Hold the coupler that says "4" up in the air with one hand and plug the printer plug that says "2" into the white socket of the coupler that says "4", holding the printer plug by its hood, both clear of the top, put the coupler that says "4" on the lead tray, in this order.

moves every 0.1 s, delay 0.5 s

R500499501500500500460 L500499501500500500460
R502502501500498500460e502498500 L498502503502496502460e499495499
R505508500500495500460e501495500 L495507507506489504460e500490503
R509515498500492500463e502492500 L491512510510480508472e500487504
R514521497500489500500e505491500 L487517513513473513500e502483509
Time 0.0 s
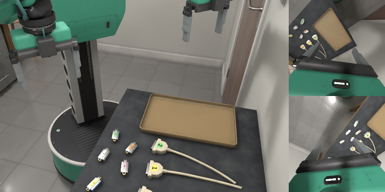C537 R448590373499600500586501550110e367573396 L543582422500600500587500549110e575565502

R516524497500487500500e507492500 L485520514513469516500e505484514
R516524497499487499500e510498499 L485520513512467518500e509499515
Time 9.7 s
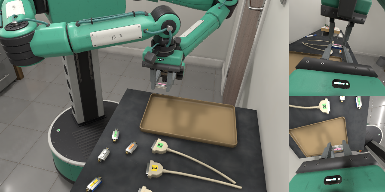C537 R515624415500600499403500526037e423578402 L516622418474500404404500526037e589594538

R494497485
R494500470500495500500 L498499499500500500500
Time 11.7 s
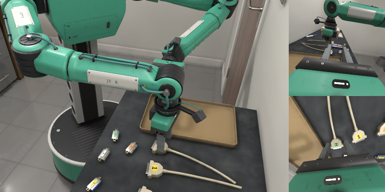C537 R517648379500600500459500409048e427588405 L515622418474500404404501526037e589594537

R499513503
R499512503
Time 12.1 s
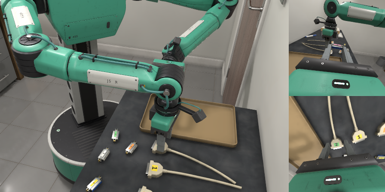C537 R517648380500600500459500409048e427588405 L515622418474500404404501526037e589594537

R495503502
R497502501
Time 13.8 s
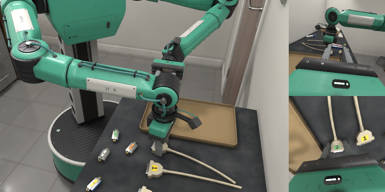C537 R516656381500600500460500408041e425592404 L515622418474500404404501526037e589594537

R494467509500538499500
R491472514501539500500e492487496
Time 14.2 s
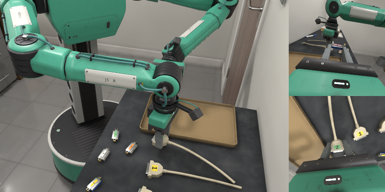C537 R516646382500600500452500412041e425586403 L515622418474500404404501526037e589594537

R489482527500539500500
R494488527501536500500
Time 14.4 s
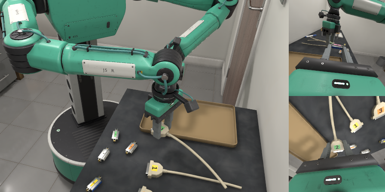C537 R516637383501600500431500428041e423583403 L515622418474500404404501526037e589594537

R498493525501531500500
R502497525501520500500
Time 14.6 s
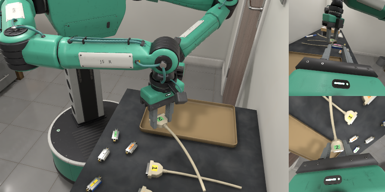C537 R514631385501600500412501452041e421580402 L515622418474500404404501526037e589594537

R504499523
R502499514500502500500
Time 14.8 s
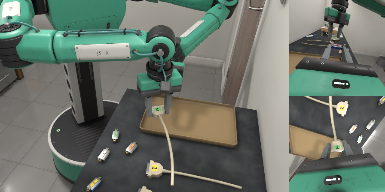C537 R512626391501600499402501480041e418578400 L515622418474500404404501526037e589594537

R500499505e503497501
hold
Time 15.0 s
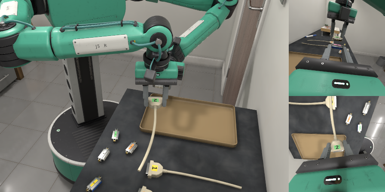C537 R510624396501600499400501509041e416578400 L515622418474500404404501526037e589594537

hold
hold
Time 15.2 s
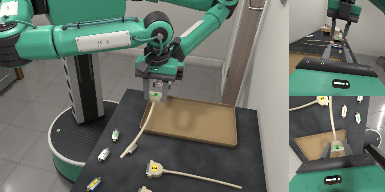C537 R511623402501600499403501525041e417578400 L515622418474500404404501526037e589594537

hold
hold
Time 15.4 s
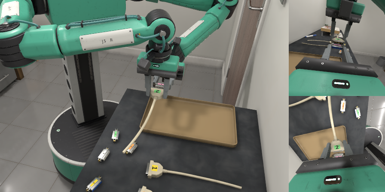C537 R512623405501600499404501527041e418578401 L515622418474500404404501526037e589594537

R500500502
R501502503
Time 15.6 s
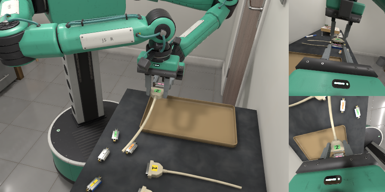C537 R512623405501600499404501527041e418577401 L515622418474500404404501526037e589593537

R501501504
R501500505
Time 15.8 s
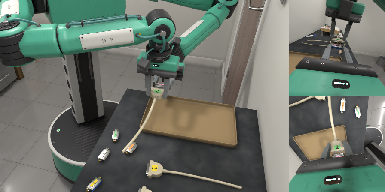C537 R512623405501600499404501527041e418577401 L515622418474500404404501526037e589594537

R500499504
R499499502
hold
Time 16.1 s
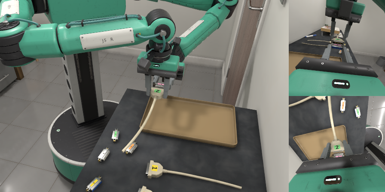C537 R512623406501600499404501527041e419577401 L515622418474500404404501526037e589594537

hold
R499498502
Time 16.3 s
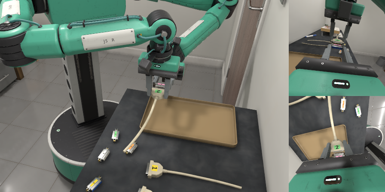C537 R513624406501600499404501527041e419578401 L515622418474500404404501526037e589594537

R499498503500500499500
R499499504
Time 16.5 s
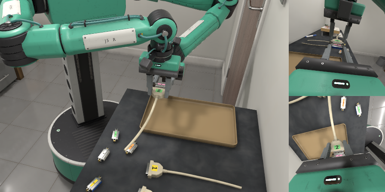C537 R513624407501600499404501527041e420578401 L515622418474500404404501526037e589594537

R499499503
R499499504
R500499505
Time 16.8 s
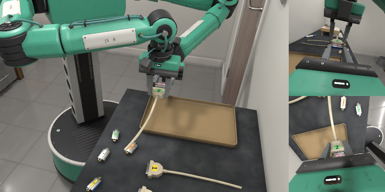C537 R513624407501600499404501527041e420578401 L515622418474500404404501526037e589594537

R500499507
R501499509502500499500
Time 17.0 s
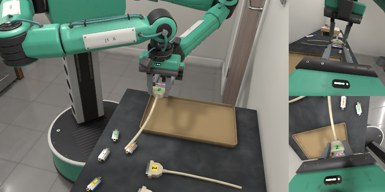C537 R513624408502600499404502527041e420578401 L515622418474500404404501526037e589594537

R501499511
R502499513503499499500
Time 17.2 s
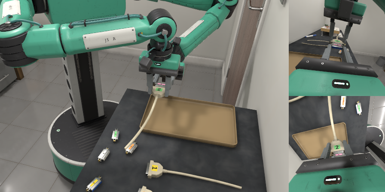C537 R514624409502600499404502527041e420578401 L515622418473499404404501527037e589594537

R503499515
R503499516503499499500
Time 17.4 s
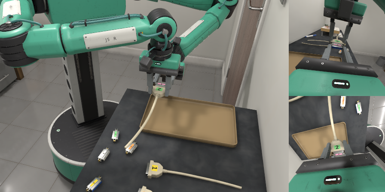C537 R514624409502600498404502527041e420578401 L515622418473500404404501527037e589594537

R503499518504499499500
R503499518
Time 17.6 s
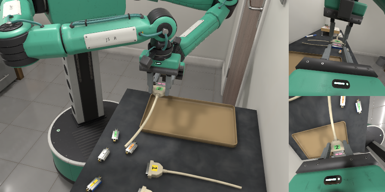C537 R514624410502600499404502528041e420578401 L516622419473499404404501527037e589594538

R503499516
hold
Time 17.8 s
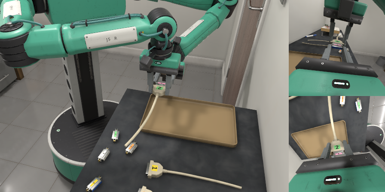C537 R514624411502600499404502528041e420578401 L516622420474499404404501526037e590594539

hold
R502498510
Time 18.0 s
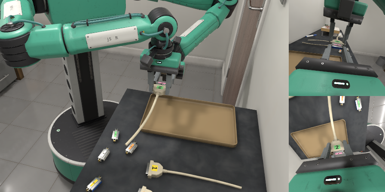C537 R514624412502600499404502528041e421578401 L516623420473499404404501527037e590594539

R500498505503499499500
R499498500502499499500
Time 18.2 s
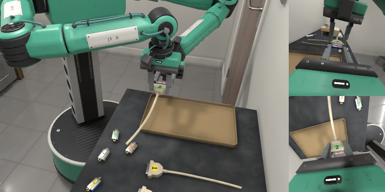C537 R514624413502600499404502528041e421579402 L516623421473500404404501527037e590594540

R498498496501499499500
R497498494
R496498493499500500500
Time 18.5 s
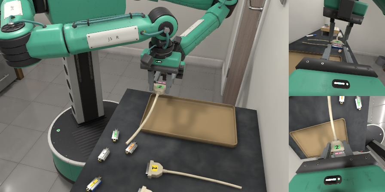C537 R515624413502600499404502528041e421579402 L516623421473500404404501527037e590594540

R497498493
R497498495
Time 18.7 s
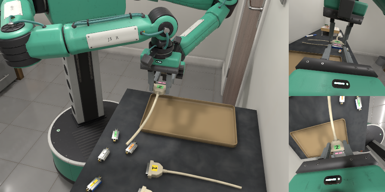C537 R514624412502600499404502528041e421579401 L516623420473500404404501527037e590594539

R498498500500500500500
R499499504
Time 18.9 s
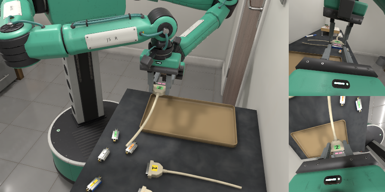C537 R514624411502600500404502527041e420579401 L516622419473500404404501527037e589594538

R499499504
R499498503
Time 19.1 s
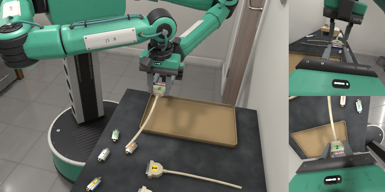C537 R514624410502600500404502527041e420579401 L515622418473500404404501527037e589594537

hold
hold
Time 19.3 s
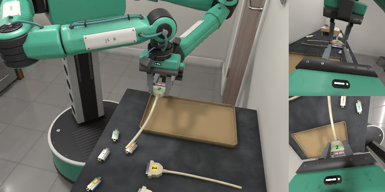C537 R514624409502600500404502527041e420579401 L515622417473500404404501527037e589594536

L499499499500500500523
hold
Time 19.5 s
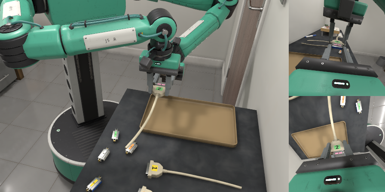C537 R514624410502600500404502527041e420579401 L515622418473500404404501527037e589594537

hold
hold
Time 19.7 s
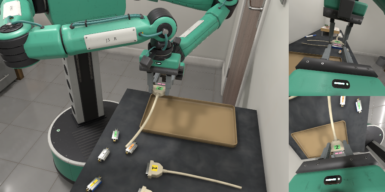C537 R514624410502600500404502527041e420579401 L515622418473499404404501527037e589594537

L499499503
L502497513
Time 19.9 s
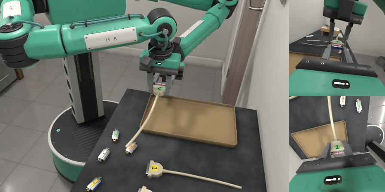C537 R514624410502600500404502527041e420579401 L515622418473499404404501527039e589594537

R499500501500499500500 L505494525
R501504503500494500500 L508488539
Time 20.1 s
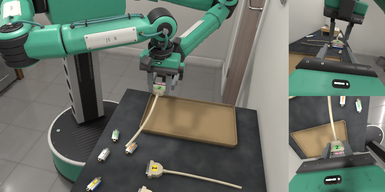C537 R514624411502600500404502527041e420579401 L516622418473499404404501527060e589594537

R504509505500486500500 L510481548
R506513507500475500500e507504503 L511478548
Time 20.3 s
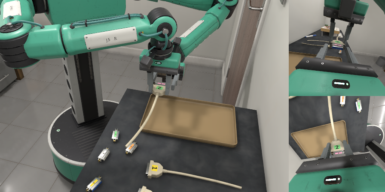C537 R514624411502600500404502527041e420579401 L515622418473499404404501527060e589594537

R506516507499467500500 L509479541e498484549
R506516507499463500500 L506483531e496487538
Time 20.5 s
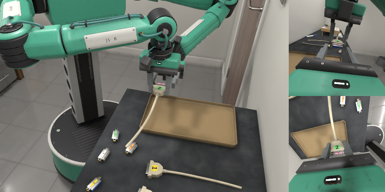C537 R514624410502600500404502527041e420579401 L517622422473499404404501527060e590594540

R506516507500463500500 L503488522
R506518507500462500500 L501494512
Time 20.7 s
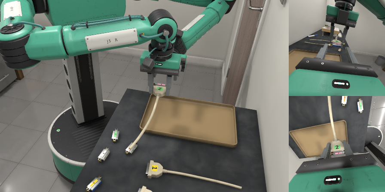C537 R515625411502600500402502520041e421579401 L519619431473500404404501527060e591592549

R506517506499462500500
R504517505499463500500 L499498500
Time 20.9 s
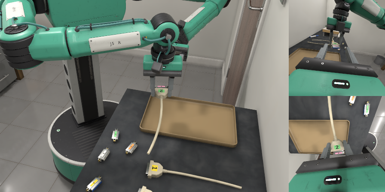C537 R516629413501600500400501498041e422580402 L522614442474500404404501526060e592589562

R503517505499463500500
R502517503499464499500
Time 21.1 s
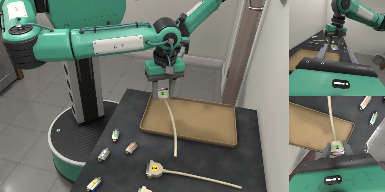C537 R518633414501600501405501469041e424581403 L523611448473500404404501527060e591586571

R501516502500469499500e503506502
R499519501500479500500e503506502
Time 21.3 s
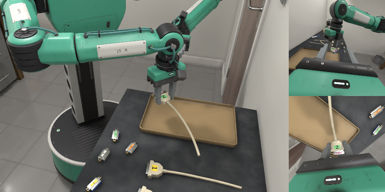C537 R520637416500600501418501443041e426583404 L524610450473499404404501527060e590585576

R499520500499489500500
R499516500
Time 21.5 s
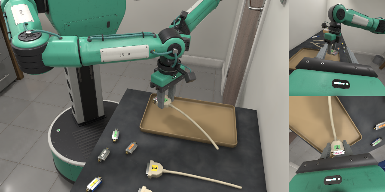C537 R521641417500600500437500422041e427585405 L524610449473499404404501527060e590585576

R498510500
R498507501
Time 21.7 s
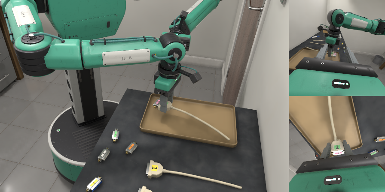C537 R522645417500600500460500408041e428588405 L524610449473499404404501527060e590585576

R499505501
R499502500
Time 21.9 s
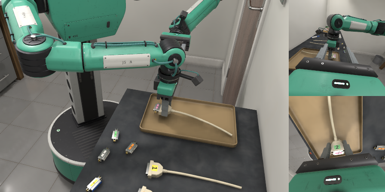C537 R522650418500600500473500404041e429589406 L524610449473499404404501527060e590585576

R499501500
R499501500500500500500
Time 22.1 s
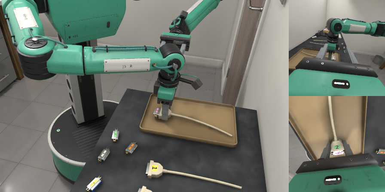C537 R522653417500600499474499403041e429591406 L524610449473499404404501527060e590585576

hold
R499499500
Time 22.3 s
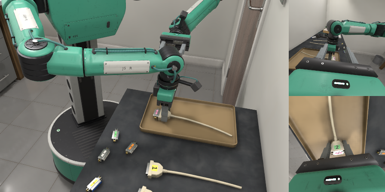C537 R521655418500600499474499403041e429592406 L524610449473499404404501527060e590585576

hold
hold
hold
